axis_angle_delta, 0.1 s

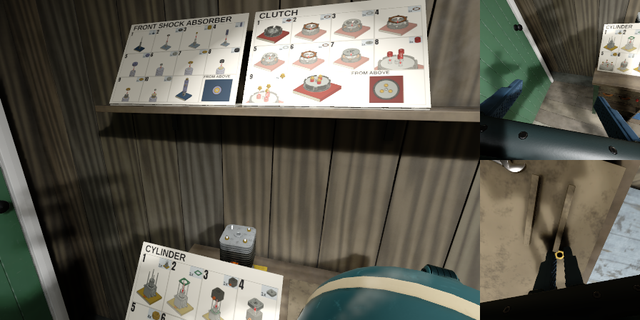R -23 -747 22, 0 0 -100, -62 -78 0, 12. L 418 265 499, 68 -51 -53, -73 -55 -41, 110. Base. Head -50 17. Camera 89 -71 692, 62 -73 -29, -76 -64 0

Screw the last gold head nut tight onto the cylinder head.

right position: 0.0 0.0 1.0; gripper: 0.0
left position: 0.0 0.0 0.0
base: 0.0 0.0 0.0
